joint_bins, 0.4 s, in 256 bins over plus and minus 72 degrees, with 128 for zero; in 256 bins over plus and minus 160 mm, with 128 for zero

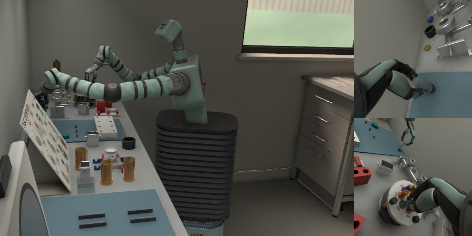R joints 72 24 -13 92 87 -123 45, 615 -80 133, 0 0 -100, 77 64 0, 0, tips 12 34 103, 17 45 105, 2 43 102. L joints 85 51 -40 46 100 -78 5, 744 311 90, 0 0 -100, -91 42 0, 29, tips 12 -19 104, 20 -60 105, 6 -60 105. Torso joints 140. Base. Camera -25 2100 713, 5 -95 -32, -99 -8 6

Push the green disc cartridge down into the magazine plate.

132 130 127 129 133 124 133 0 128 126 131 129 127 127 131 125 129 127 129 128 131 128 128 129 93 128 128 128 128 128 128 128 128 128 128 128 128 128
